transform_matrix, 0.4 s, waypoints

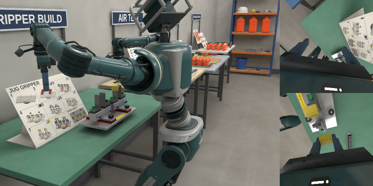R 387 -217 219, -1 1 -100, 100 -3 -1, 36. L 381 383 316, 0 0 -100, 71 -71 0, 110. Base. Camera -408 1186 578, 41 -87 -27, -91 -43 0
right matrix: 0.032 0.999 -0.013 0.387 0.999 -0.031 0.015 -0.217 0.014 -0.014 -1.000 0.219; gripper: 0.036
left matrix: 0.707 0.707 0.001 0.381 0.707 -0.707 -0.003 0.383 -0.001 0.003 -1.000 0.316; gripper: 0.110
base: 0.000 0.000 0.000

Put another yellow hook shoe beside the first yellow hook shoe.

right matrix: 0.005 1.000 -0.014 0.386 1.000 -0.005 0.015 -0.214 0.014 -0.014 -1.000 0.218; gripper: 0.026
left matrix: 0.707 0.707 0.001 0.382 0.707 -0.707 -0.003 0.383 -0.001 0.003 -1.000 0.315
